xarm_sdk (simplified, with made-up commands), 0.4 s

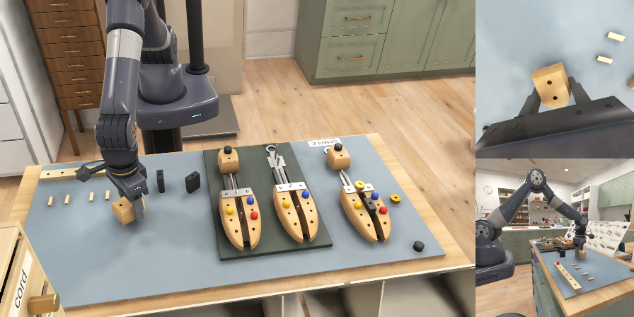R 567 -169 44, 0 0 -100, -93 -37 0, 55. Base. Camera 1285 -153 766, -72 25 -64, 32 95 1
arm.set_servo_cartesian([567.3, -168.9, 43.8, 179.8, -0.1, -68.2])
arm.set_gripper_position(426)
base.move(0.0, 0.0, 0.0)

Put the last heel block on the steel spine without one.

arm.set_servo_cartesian([551.7, -89.5, 106.9, 180.2, 0.1, -56.8])
arm.set_gripper_position(383)
base.move(0.0, 0.1, 0.0)
